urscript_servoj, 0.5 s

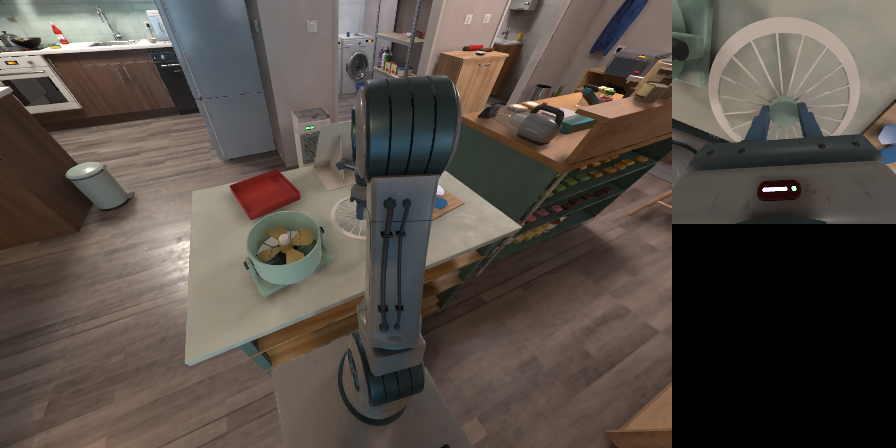R joints 9 14 -15 112 4 55 116, 462 -166 100, -1 -1 -100, 62 -79 0, 40. Torso joints 387. Base. Head -22 46. Camera -2 119 599, 64 -26 -72, -38 -93 0
servoj([0.1605, 0.2530, -0.2614, 1.9468, 0.0648, 0.9531, 2.0243])
rq_move(162)
set_torso([0.387])
set_base([0.000, 0.000, 0.0000])
set_head([-0.3885, 0.8046])

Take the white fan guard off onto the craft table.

servoj([0.1989, 0.3927, -0.2841, 1.9906, 0.1398, 0.7763, 2.0757])
rq_move(185)
